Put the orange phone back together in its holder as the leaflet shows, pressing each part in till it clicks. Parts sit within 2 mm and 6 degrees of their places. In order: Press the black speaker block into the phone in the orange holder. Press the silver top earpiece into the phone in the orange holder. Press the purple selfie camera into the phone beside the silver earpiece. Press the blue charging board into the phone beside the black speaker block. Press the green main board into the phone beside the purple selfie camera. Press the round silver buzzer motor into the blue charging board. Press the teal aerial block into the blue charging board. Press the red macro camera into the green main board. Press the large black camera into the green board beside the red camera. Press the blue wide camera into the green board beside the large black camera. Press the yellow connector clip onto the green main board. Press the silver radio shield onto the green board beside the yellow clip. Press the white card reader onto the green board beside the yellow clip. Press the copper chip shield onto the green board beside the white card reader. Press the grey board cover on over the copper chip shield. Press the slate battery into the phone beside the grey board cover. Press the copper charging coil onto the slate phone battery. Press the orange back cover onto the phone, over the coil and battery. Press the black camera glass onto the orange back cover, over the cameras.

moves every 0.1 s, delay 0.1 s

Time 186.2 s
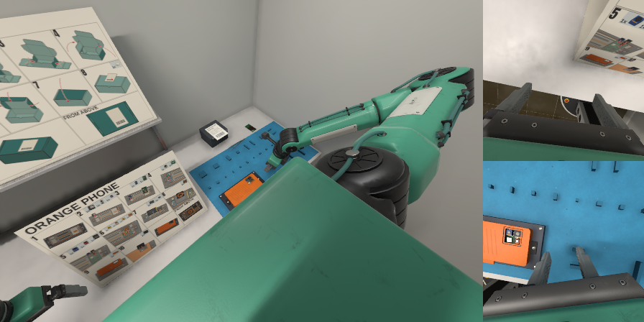C553 R534660361479597515557500582045e621555340 L387637234501600501574499567110e370587142 E458553

R531499526500536500500e508497490
R532500526500536500500
R532500526500536500500
R532499525500536499500
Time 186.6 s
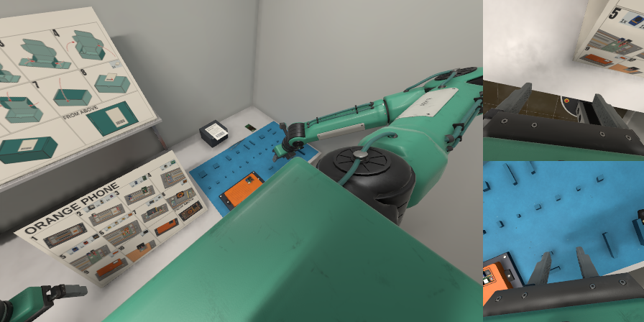C553 R548660373490597524592500539045e625553334 L387637234500600501574499567110e369587142 E458553

R531499525501536499500
R531499525501536500500
R532499524500536500500
R532498524500536500500
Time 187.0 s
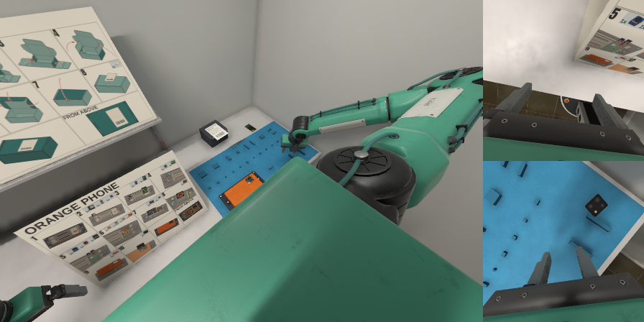C553 R562660385504597525599500484045e625552333 L387637234500600501574499567110e370587142 E458553

R532499524501536500500
R531500523501536500500
R530500522500535500500
R528501521500532500500
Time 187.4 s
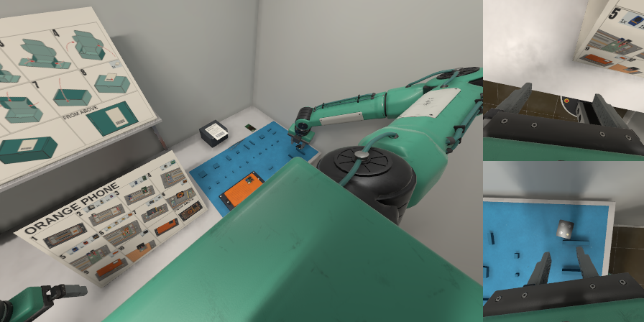C553 R578660397518597518570500429045e624553335 L387637234500600501574499567110e369587142 E458553

R523503516500526499500
R514506509500516499500
R507505504501508500500
R503502501
